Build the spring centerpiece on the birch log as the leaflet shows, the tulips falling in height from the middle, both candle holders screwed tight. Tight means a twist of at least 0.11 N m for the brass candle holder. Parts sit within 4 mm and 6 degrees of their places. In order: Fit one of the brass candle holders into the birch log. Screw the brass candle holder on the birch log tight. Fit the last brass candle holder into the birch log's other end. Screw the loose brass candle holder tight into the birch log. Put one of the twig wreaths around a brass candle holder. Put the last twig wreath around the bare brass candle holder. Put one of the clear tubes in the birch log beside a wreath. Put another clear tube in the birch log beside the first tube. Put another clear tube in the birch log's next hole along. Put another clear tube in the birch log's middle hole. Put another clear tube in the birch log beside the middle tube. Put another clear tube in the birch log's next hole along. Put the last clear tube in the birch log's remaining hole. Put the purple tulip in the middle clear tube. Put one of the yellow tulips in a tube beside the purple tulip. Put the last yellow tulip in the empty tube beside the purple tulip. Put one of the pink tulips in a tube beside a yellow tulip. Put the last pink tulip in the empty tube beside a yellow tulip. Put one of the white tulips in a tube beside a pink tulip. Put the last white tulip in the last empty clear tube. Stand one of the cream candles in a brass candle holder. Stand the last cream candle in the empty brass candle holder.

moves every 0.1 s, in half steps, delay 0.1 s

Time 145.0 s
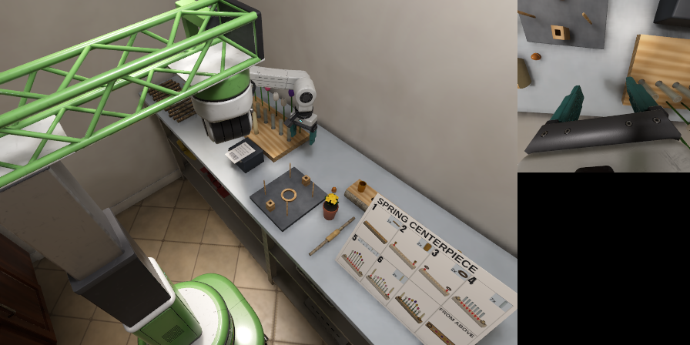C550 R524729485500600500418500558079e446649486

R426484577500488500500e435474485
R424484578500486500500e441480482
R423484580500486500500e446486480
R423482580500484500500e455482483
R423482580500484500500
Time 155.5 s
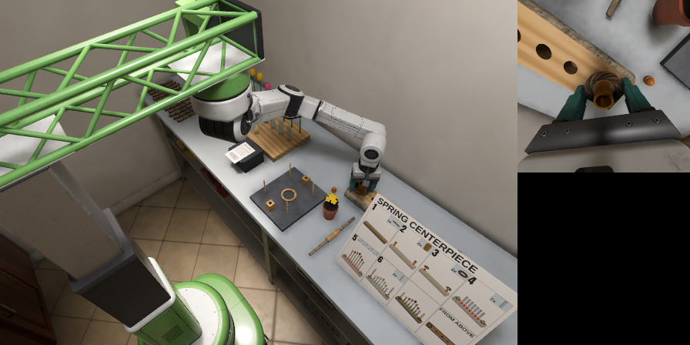C550 R579753433500600500401500511066e510669469

hold
hold
R500500500500500500512
hold
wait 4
R500492500
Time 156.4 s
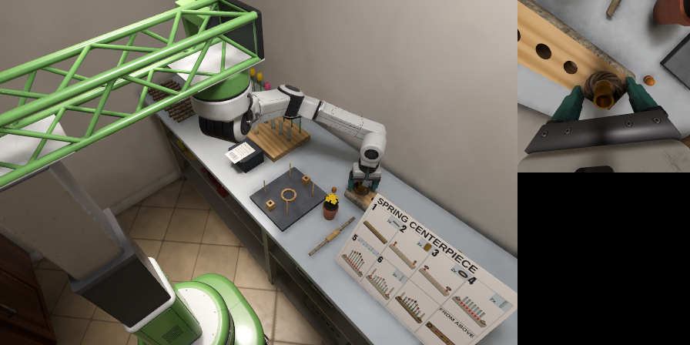C550 R579753433500600500401500511078e510669469

R500480500
R500464500
R500446500
R494434506500504500460
R484428518502508501460e486458531
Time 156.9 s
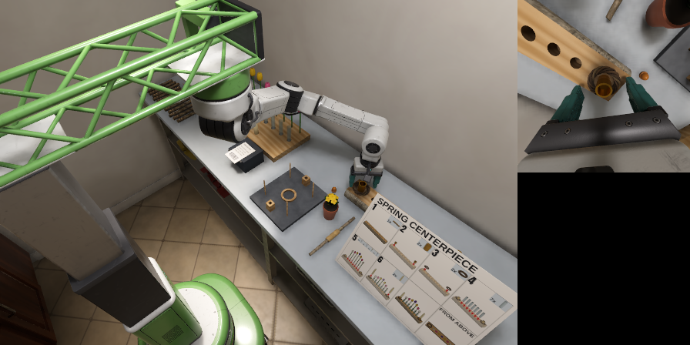C550 R579744433500600500401500512078e509666471

R471432537502512501460e468454538
R453448558502516501460e444462543
R439466575502518501468e424468544
R434480579502520501500e417472540
R433486581502522501500e415470535
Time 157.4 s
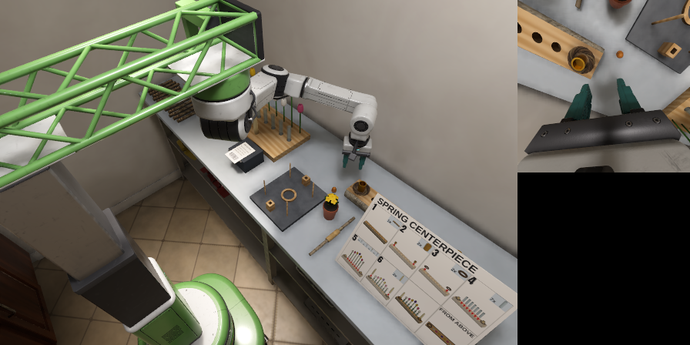C550 R570731444501600502403500523047e498656481

R433488581503524499500
R433486581503526499500
R435486582503526499500e416470519
R435486582502526501500e420468513
R434486584503526499500e420472507
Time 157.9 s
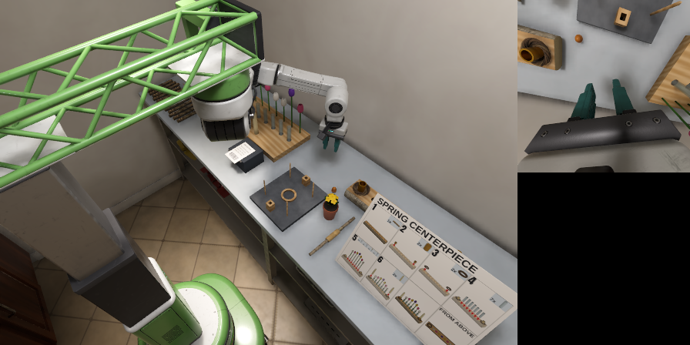C550 R550727468503600504411501547033e474649488

R433488581503526499500e419474503
R433490581503526499500e422474500
R433492581503526499500
R433494583503524499500
R434498584503522499500
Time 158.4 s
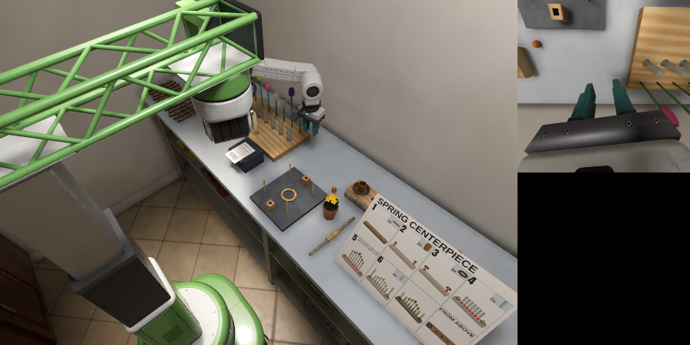C550 R534725488505600505424501565033e453642489

R435504582503520499500e443488487
R437516576503518499500
R441530571503514499500
R455540555500510500500
R472540533
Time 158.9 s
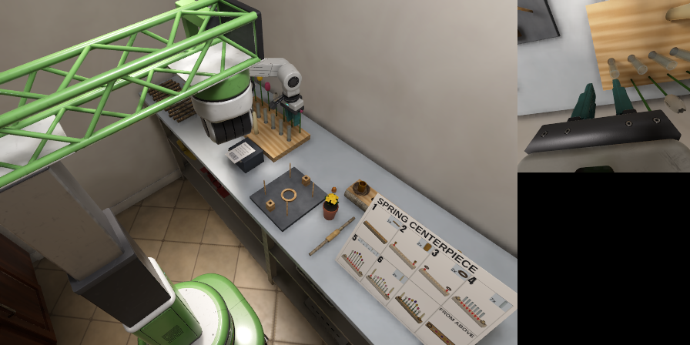C550 R516729511507600505437500577033e438642485

R489532515
R496518505
hold
R500502500
R500500500
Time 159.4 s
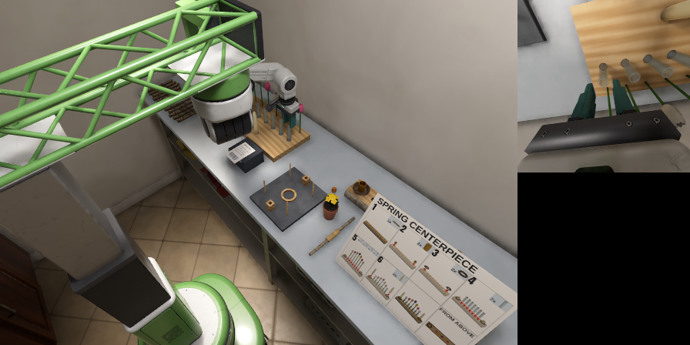C550 R514735514507600505438500578033e438647484

hold
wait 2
R500508500503500499500
R500520500503502499500e501508498
R500534500e505516497
R500542500e509522497
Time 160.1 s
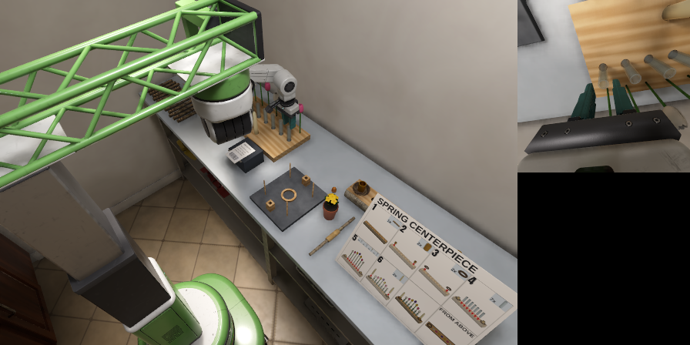C550 R514737514507600506438500579033e438648484

R501534498e511516499
R500518500e504508499
hold
hold
R500498500500500500482
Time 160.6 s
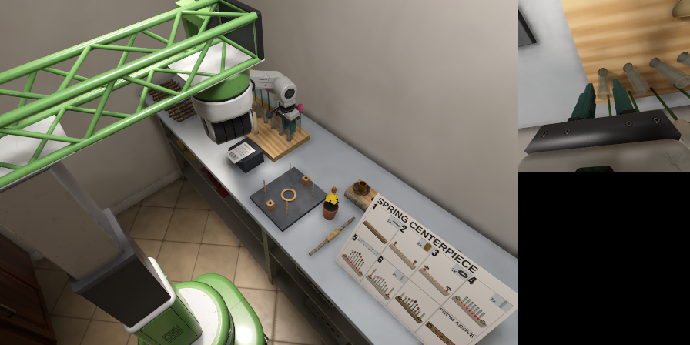C550 R514744514507600506438500579033e439651483

hold
hold
hold
hold
hold
hold
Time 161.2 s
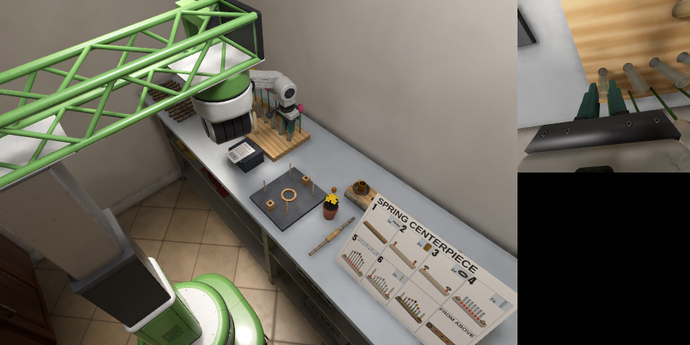C550 R514744514507600506438500579021e439651483

R501500498500500500493
hold
R501500498500500500504
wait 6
R500492500
R500484500
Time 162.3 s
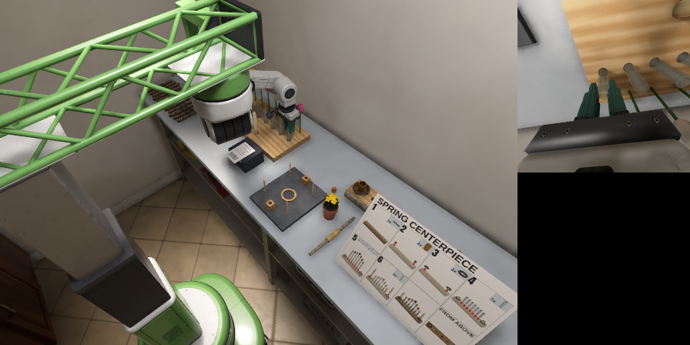C550 R514744514507600506438500579020e439651483

R500472500
R500460500
R503440497
R508424488500502500500
R523412470
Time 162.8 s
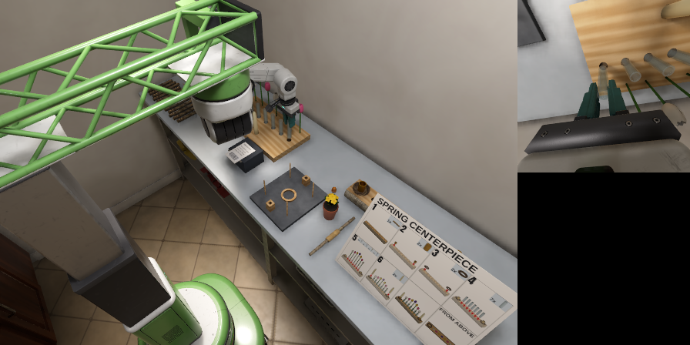C550 R514735514507600506438500579020e437646484

R540410448498504499500e504470508
R561422425e522490509
R574440409499506502500e542512512
R582460399499506502500
R585476395500506500500
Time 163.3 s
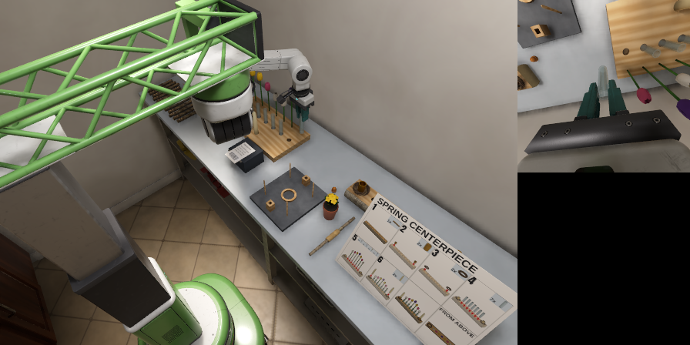C550 R529713495507600506442500581020e441641486

R586488392500506500500
R586498392500506500500e604510511
R586504392500506500500e609508507
R586504392498508499500e616508498
R586504392498508499500
